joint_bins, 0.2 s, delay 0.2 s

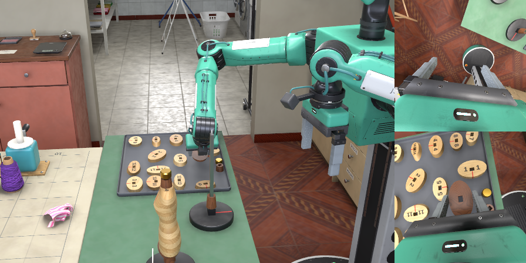R joints 81 35 -109 104 70 -108 171, 510 -271 889, -8 -63 -77, -99 14 0, 58. L joints 149 75 -126 117 112 -103 40, 431 417 1227, 0 0 -100, 0 -100 0, 110. Torso joints 690. Base. Camera 906 1199 1714, -23 -87 -44, -97 26 -1

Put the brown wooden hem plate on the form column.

136 134 126 147 110 132 101 92 123 132 125 134 121 134 129 255 144 128 128 128
